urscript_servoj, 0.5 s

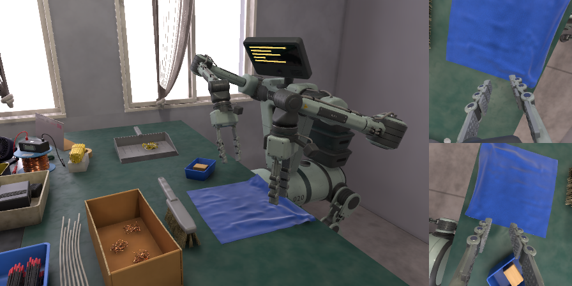R joints 113 -1 -101 84 118 -57 -11, 472 242 861, 0 41 -91, 100 1 0, 39. L joints 82 81 -64 91 89 -108 -52, 477 523 859, 2 0 -100, -88 -48 -1, 40. Torso joints 239. Camera 928 1109 1244, -39 -86 -32, -91 41 0
servoj([1.9642, -0.0149, -1.7710, 1.4744, 2.0631, -0.9986, -0.1903]) # right
rq_move(168) # right
servoj([1.4395, 1.4104, -1.1169, 1.5851, 1.5553, -1.8791, -0.9005]) # left
rq_move(168) # left
set_torso([0.239])

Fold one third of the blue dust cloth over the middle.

servoj([1.8785, -0.0865, -1.7731, 1.1677, 2.0934, -1.0979, -0.3872]) # right
servoj([1.5027, 1.1600, -1.1734, 1.2791, 1.4454, -1.8750, -1.2866]) # left
rq_move(169) # left
